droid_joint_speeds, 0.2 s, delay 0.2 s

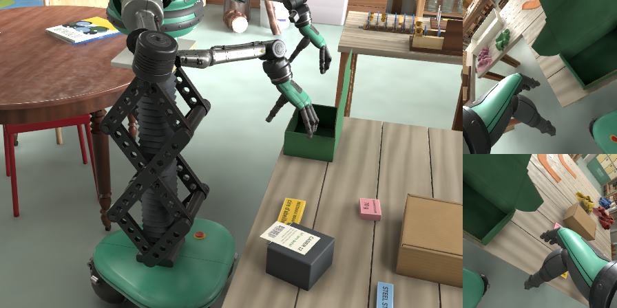R joints 58 67 -71 118 52 -70 54, 437 -235 965, -20 -1 -98, 98 0 -20, 96, tips 15 -12 123, 21 106 124, 4 107 125, -13 106 121, -28 105 102. L joints 35 59 -43 120 46 -82 48, 429 225 973, -21 1 -98, -98 0 21, 96, tips 15 12 123, 21 -102 125, 4 -106 126, -13 -107 122, -28 -104 103. Torso joints 357. Base. Camera 608 -1784 1710, -18 86 -48, 97 23 3

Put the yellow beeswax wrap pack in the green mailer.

[-0.26, 0.28, -0.03, -0.35, -0.11, 0.75, -0.23, 0.01, 0.000, 0.000, 0.000, 0.000, 0.000, 0.000, 0.000, 0.000, 0.000, 0.000, 0.000, 0.000, 0.000, 0.000, 0.000, 0.00, 0.01, 0.00, 0.00, 0.01, 0.01, -0.01, 0.00, 0.000, 0.000, 0.000, 0.000, 0.000, 0.000, 0.000, 0.000, 0.000, 0.000, 0.000, 0.000, 0.000, 0.000, 0.000, 0.000, 0.000, 0.000, 0.00]
